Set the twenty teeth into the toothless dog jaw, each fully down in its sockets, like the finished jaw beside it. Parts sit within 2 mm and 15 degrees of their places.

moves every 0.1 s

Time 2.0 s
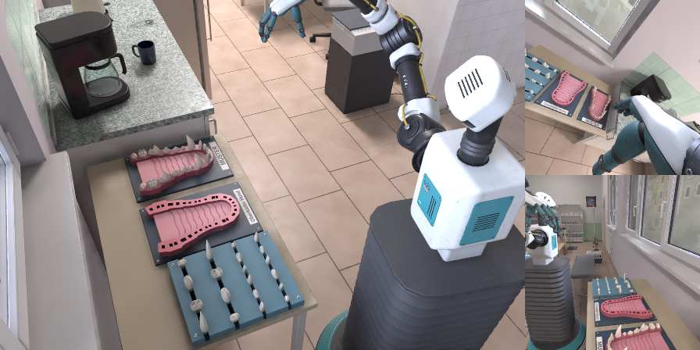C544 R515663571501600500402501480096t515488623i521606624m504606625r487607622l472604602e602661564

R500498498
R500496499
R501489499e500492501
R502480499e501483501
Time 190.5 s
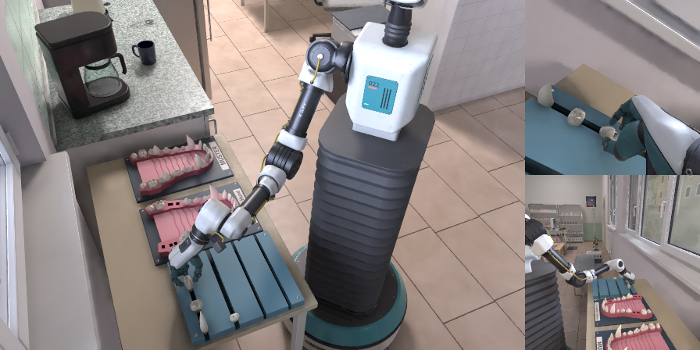C544 R446780436506598484407499463012t515528624i515567625m506544573r490540565l479539559e516738516

R501500501t500502501i500497501
Rt500505500i501494500
R501499500t500505500i501493500
Rt500505500i501493500
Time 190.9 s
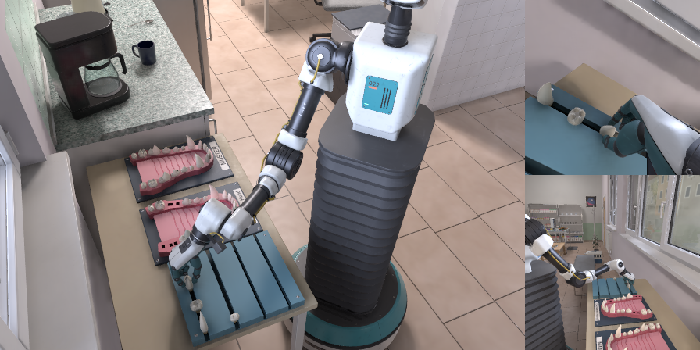C544 R445781436506598484407499463007t515531625i516562626m506544574r490540566l479539560e516738516

Rt500503499i500496499
Rt501508497i501493497m500500498r500500498l500500498
Rt501510496i501491496m500500497r500500497l501500497
Rm500500497r500500497
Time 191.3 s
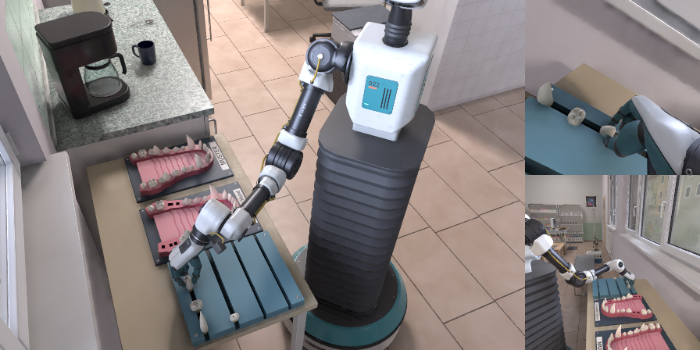C544 R445781436506598484407499463006t515532624i516561626m506544572r490540565l479539558e516738516

R501495501i501490497m500500497r500500497l501501497
R501490501t500509498m500500497r500500497
R501479501m500500497r500500497l500500498
R500469503500498501500t501510498m500500497r500500497l500500498
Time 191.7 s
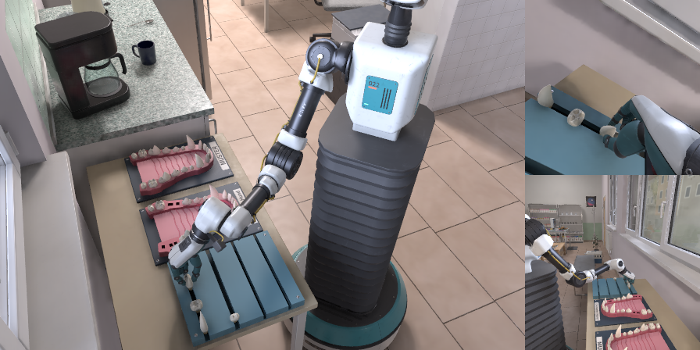C544 R446778436506598484407499463006t515531624i515560625m506544569r490540561l479540555e516738516

R496463517500490501500
R491465535500481500500m500500497r500501497l500501498
R487474551500474500500
R485484560500470500500m500500497l500501498
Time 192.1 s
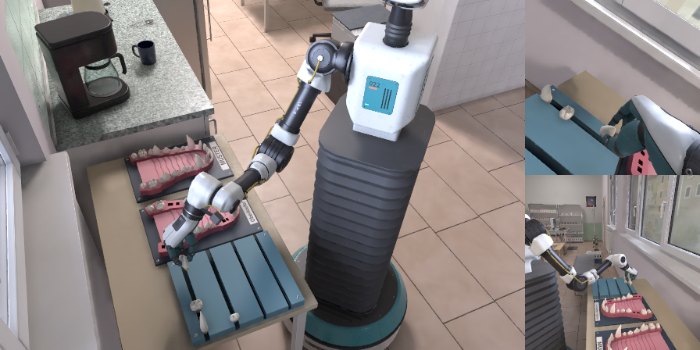C544 R442766447508599485416498445006t515532624i515560626m507544565r490541558l479541553e507739529

R485494563500469500500r500501499
R484497564500469499500
R485498563500469499500m500501499r499501499l500501499
R486498561500471499500
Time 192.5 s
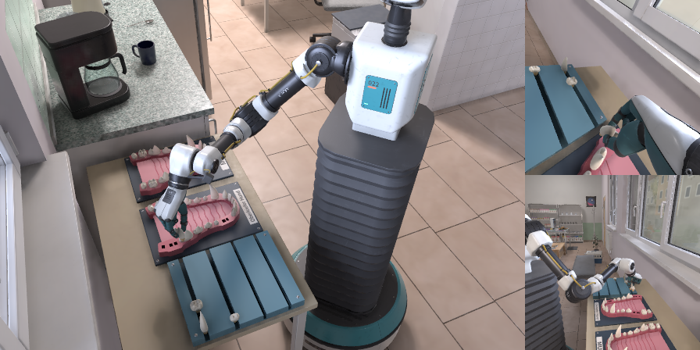C544 R437765471513599490445499416006t515532624i515560626m507544563r490542557l478541551e488727563

R486498558500472499500
R486498556500473500500r500501499
R485498554500475500500
R485499552500476500500
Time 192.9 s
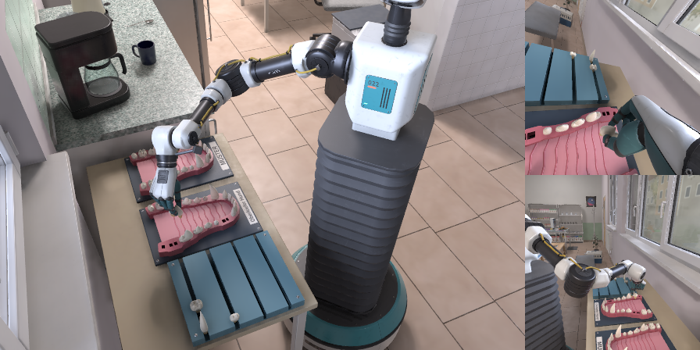C544 R432765493516599496479499402006t515532624i515560626m507545563r490543556l478542551e476701581

R485503551500476500500
R487509549500476500500
R491516536500482499500
R496519521500490499500
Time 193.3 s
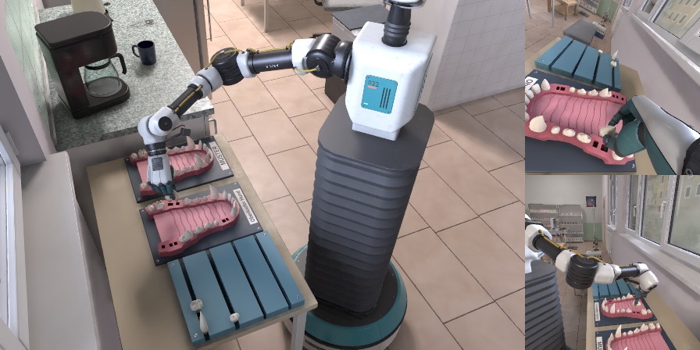C544 R426768511517598500508499400006t515532624i515560626m507545563r490543556l478542551e474696581

R500515508
R501507504
hold
hold
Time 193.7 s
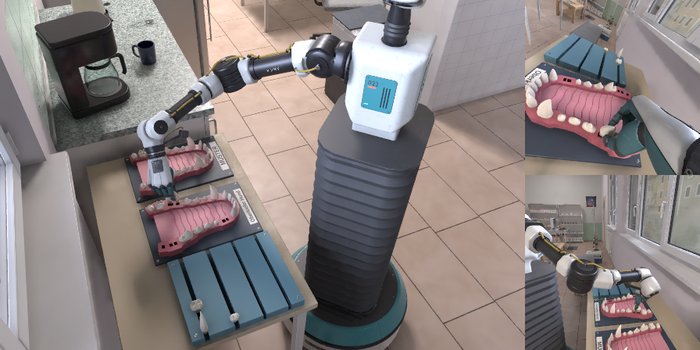C544 R426773514518598501511499401006t515532624i515560626m507545563r490543556l478542551e475700580

hold
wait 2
R502499499499500501500
R502500499498501502500
R502501500498501502500
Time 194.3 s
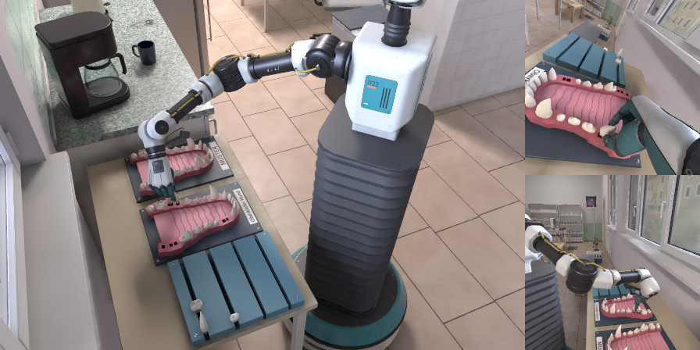C544 R426773513517599499510497401006t515532624i515560626m507545563r490543556l478542551e475700580

R501502500
R501504500
R502505500
R502505500
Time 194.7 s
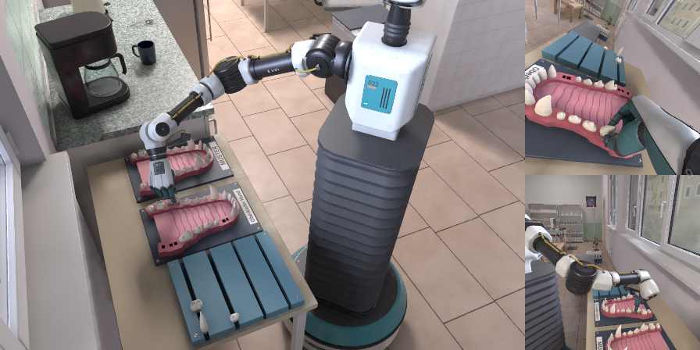C544 R426776514516599498510497401006t515532624i515560626m507545563r490543556l478542551e475701580

R501504500
R501504500
R502504500
R502504500
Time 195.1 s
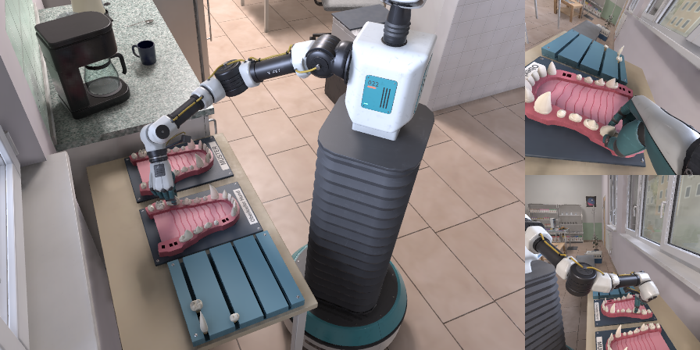C544 R426778514516599498510497401006t515532624i515560626m507545563r490543556l478542551e476704579

R501504500
R501503500
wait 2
R502499500t500505499i501495499
R501498500t500501500i500499500
Rt500498500i500502500
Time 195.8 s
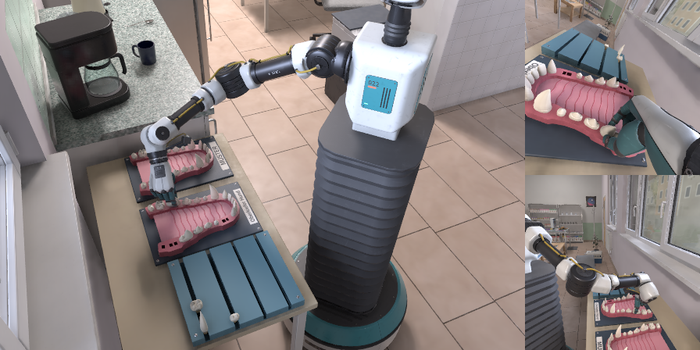C544 R426779514516599498510497401007t515531625i515561626m507545563r490543556l478542551e476705578

R501497500t500496500i499504500
R502495500t500493500i499507500m500500502r500499502l500499501
R502491499t500495500m500498504r500499504l500499503
R502479497500501500500t500498500i500503500m500499507r500498507l501497504
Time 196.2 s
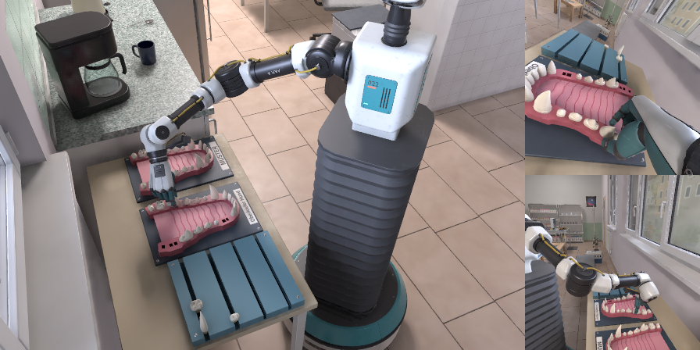C544 R426778513516599498510497401016t515525625i515568626m507544565r490542558l478541552e476704579

R504468492500503500500t500499500i500501500m500500505l501498505
R510468473500509498500m500500503l500500502
R517477452500516496500m499500502r500500502l500500502
R521488436500522494500m499500502r500500502l500500502
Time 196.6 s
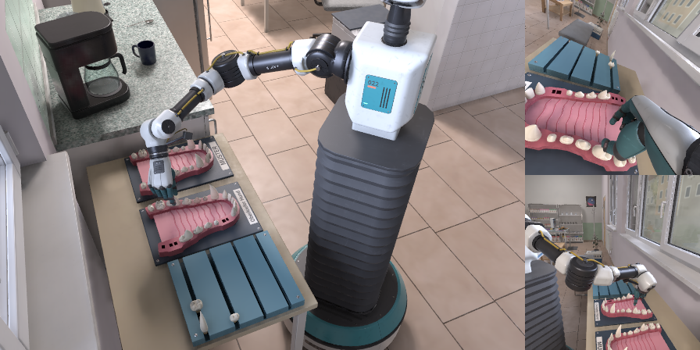C544 R429768504518598497499497400017t515525625i515569626m507544570r490540563l478540556e474698581

R522494431500524495500m500500502r500500502
R522497430499524495500m500500502r500500502l501500502
R522498430498524495500m500500502
R522498430498525495500m500500502
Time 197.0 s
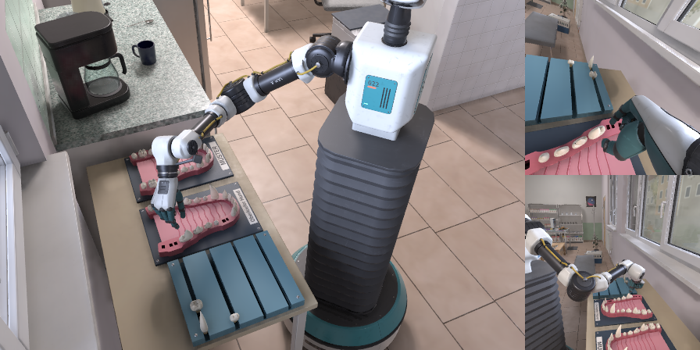C544 R437767478523597490468497405017t515524625i515569626m506543573r490540566l479539559e482719568

R523499431498525495500l500500501
R523499432498524495500
R523500432497524495500
R523499431497524496500
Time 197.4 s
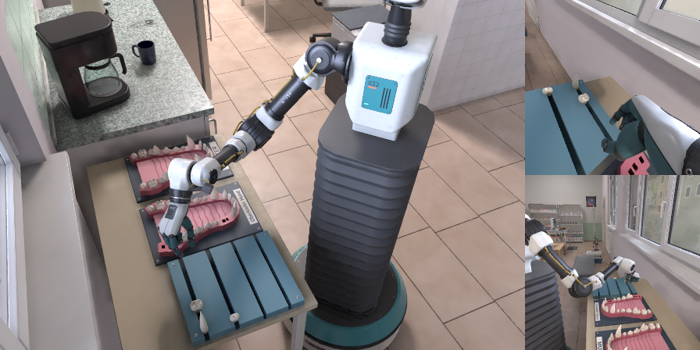C544 R444766451525594479440498420017t515524625i515569626m506543574r490540566l478539560e497735542

R523500432497524496500
R524500432497524496500
R523501433496524497500
R523503434496524498500
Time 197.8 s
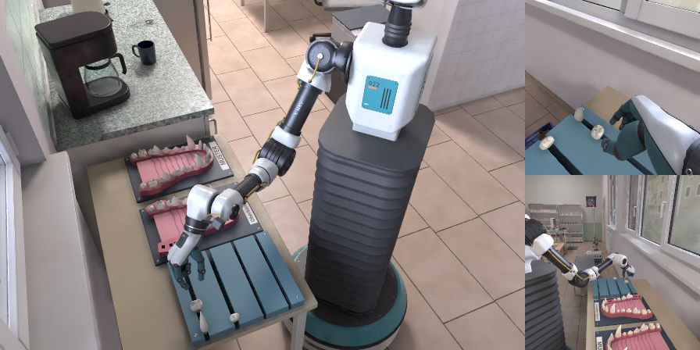C544 R452767424522592467417499444017t515524625i515569626m506543574r490540566l478539560e512736515

R522506439496522498500
R518513456497515499500
R511519475
R504518491500503500500
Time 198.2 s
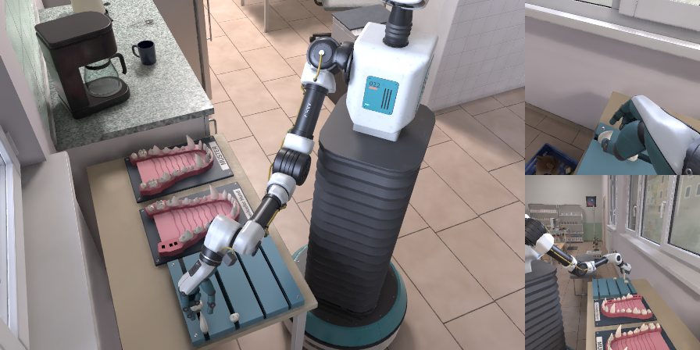C544 R458771404515590459407499462017t515524625i515569626m506543574r490540566l478539560e521728499

R502510497
hold
hold
hold
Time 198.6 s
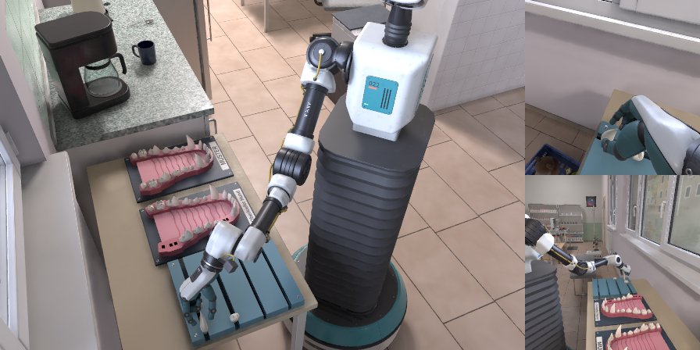C544 R459774403515590459407499464017t515524625i515569626m506543574r490540566l478539560e521727498

hold
hold
R501507501t500503500i500497500
R501515501
R501518501i500497499
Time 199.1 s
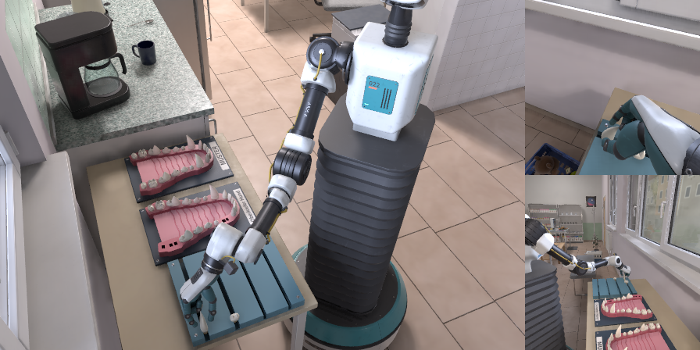C544 R459777404515590459407499464014t515527625i515567626m506543574r490540566l478539560e521727498

R501513501t500506500i501492500
R501507501i501493500
Rt500505500i501493500
R501499500t500501499i500497499
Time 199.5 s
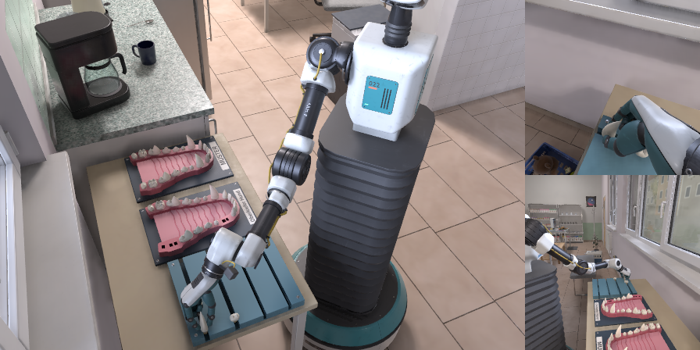C544 R458781404515590459407499464006t515531625i516561626m506543574r490540566l478539560e521726497

R501500501t500505498i501493498r500500499l500500499
Rt501510497i502489496m500500497r500500497l501500497
Ri501490497
Ri501491497m500500497r500500497l501501497
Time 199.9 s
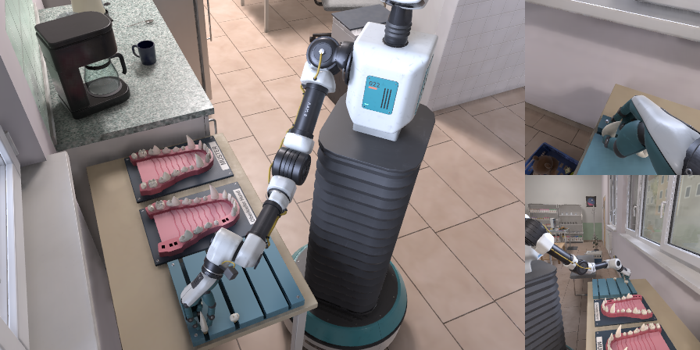C544 R458781404515590459407499464005t515531624i516559626m506544572r490540563l479539557e520726497

R502499500t500509498m500500497r500500497
Rm500500497l500500498
Rm500500497r500500497l500500498
R502496501
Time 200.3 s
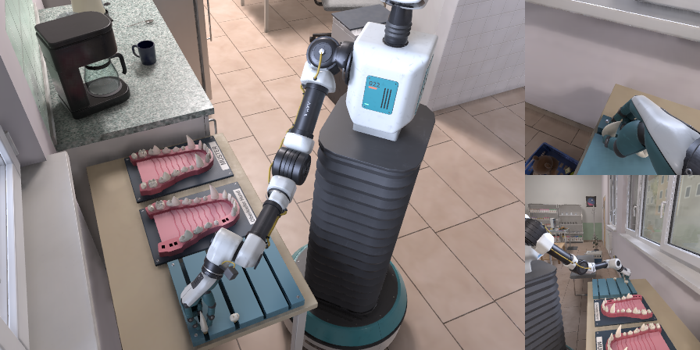C544 R458781404515590459407499464005t515531624i516559626m507544568r490540560l479540554e520726497

R502491501m500500497r500501497l500501498
R502480501499499500500
R501470504499498500500
R501471519500490500500t501510497m500500497r500501498l500501498
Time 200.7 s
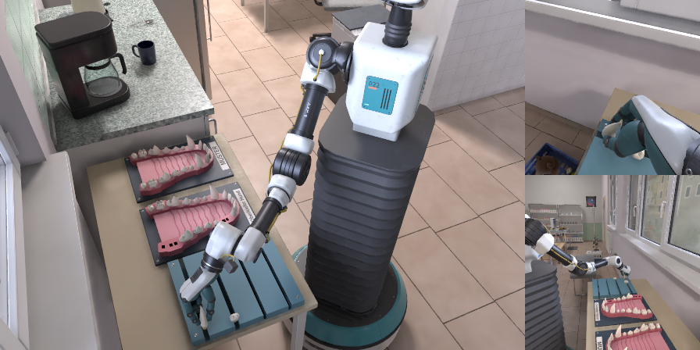C544 R459774404516590459408499462005t515531624i516559625m507544565r490541558l478541552e521728499

R502479534500482500500
R503488548500474500500
R504493556500469500500t501509498m500501499r499502499
R505496562500464500500
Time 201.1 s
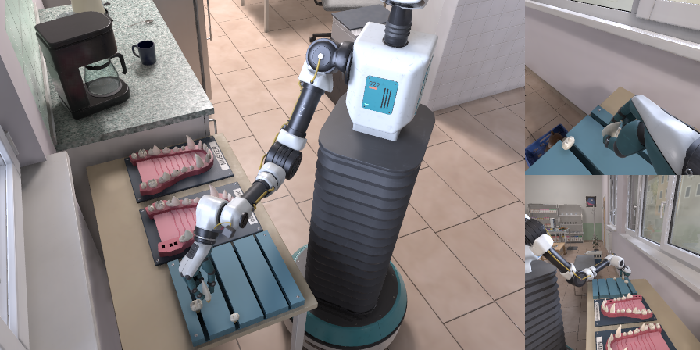C544 R460770423529590467426499433006t515531624i516559625m507544563r490543556l478542551e515737515

R506498564500462500500
R507498566500461500500
R507498565500461500500
R507498566500461500500
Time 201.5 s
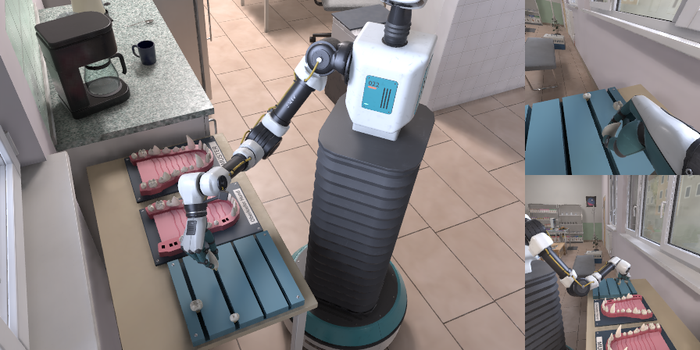C544 R463770448541590485468499405006t515531625i516559625m507545562r490543556l478542551e501737540

R506498565500461500500
R506498565500462499500
R506498565500462499500
R507498565501462499500
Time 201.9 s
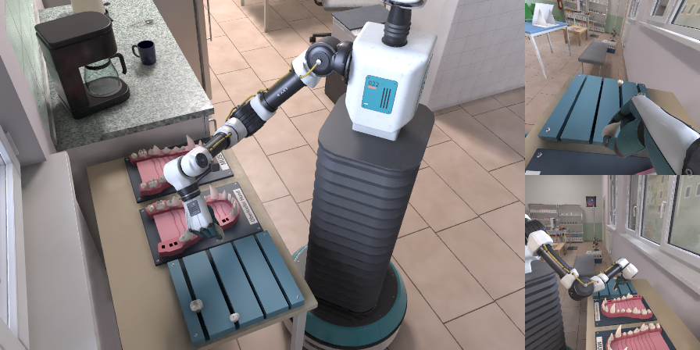C544 R466770474543590506518498402006t515531625i516559625m507545562r490543556l478542551e488728556

R507499562501464500500
R506502553500470499500t502510497
R504507539500481499500
R503509524501491499500
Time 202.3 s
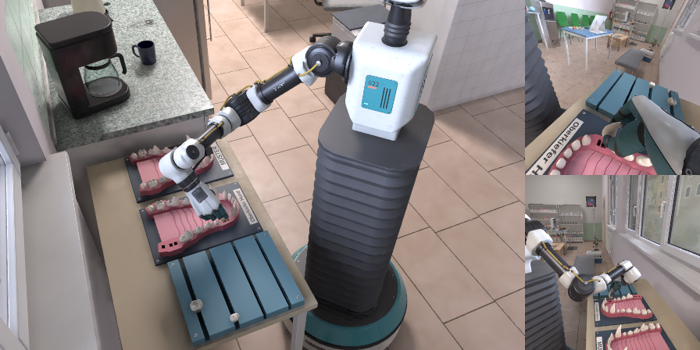C544 R468772493539590520550498413006t515532624i516559626m507545562r490543556l478542551e484723564

R501506512501497500500
R501502505
hold
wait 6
R501499499
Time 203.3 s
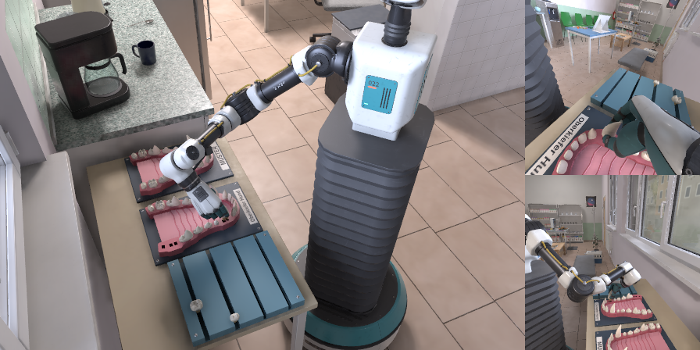C544 R468773495538590522551499414006t515532624i516559626m507545562r490543556l478542551e484722566

hold
hold
hold
hold
R502499499500498500500
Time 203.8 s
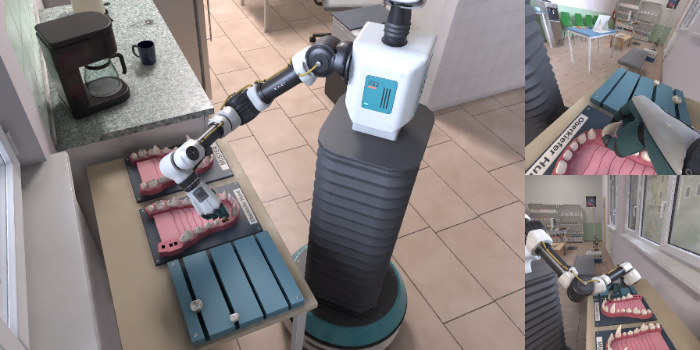C544 R468773495538590522551499414006t515532624i516559626m507545562r490543556l478542551e484723565

R502501498500497500500
R502503498
R501505499
R502505500
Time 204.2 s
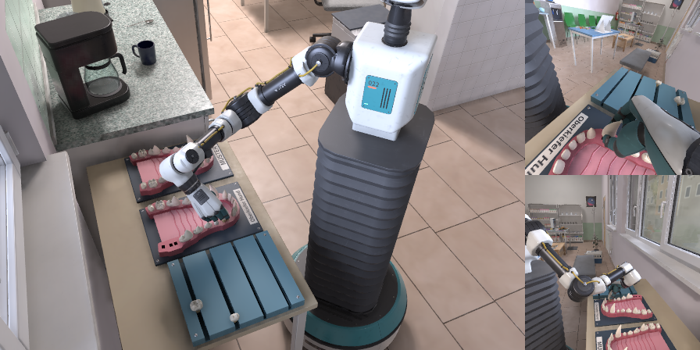C544 R469775494538590523553499415006t516532624i516559626m507545562r490543556l478542551e485724563

R501505501
R501505501
R501505500
R502505499
